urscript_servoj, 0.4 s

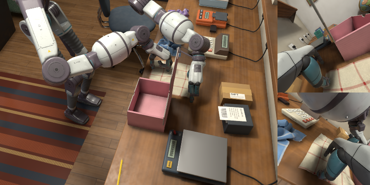R joints 63 34 -65 108 20 -73 55, 677 -26 770, 1 0 -100, 98 19 0, 38, tips 23 18 153, 21 100 155, 8 54 93. L joints 76 1 -42 45 69 -55 -53, 891 -153 781, 7 -19 -98, -35 91 -21, 38, tips 21 -18 154, 22 -98 155, 9 -55 93. Torso joints 476. Base. Camera 1004 -1024 1743, -28 60 -75, 91 42 0
servoj([1.1074, 0.5852, -1.1266, 1.8860, 0.3481, -1.2767, 0.9633]) # right
rq_move(173) # right
set_thumb([0.023, 0.018, 0.153]) # right
set_index([0.021, 0.100, 0.155]) # right
set_middle([0.008, 0.054, 0.093]) # right
servoj([1.3215, 0.0092, -0.7265, 0.7924, 1.2121, -0.9632, -0.9328]) # left
rq_move(173) # left
set_thumb([0.021, -0.018, 0.154]) # left
set_index([0.022, -0.098, 0.155]) # left
set_middle([0.009, -0.055, 0.093]) # left
set_torso([0.476])
set_base([0.000, 0.000, 0.0000])

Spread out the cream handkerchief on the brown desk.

servoj([1.1038, 0.5855, -1.1286, 1.8842, 0.3405, -1.2717, 0.9657]) # right
rq_move(166) # right
set_thumb([0.022, 0.015, 0.153]) # right
set_middle([0.008, 0.054, 0.094]) # right
servoj([1.3424, -0.0174, -0.7214, 0.7371, 1.2142, -0.9488, -0.9506]) # left
set_thumb([0.022, -0.018, 0.154]) # left
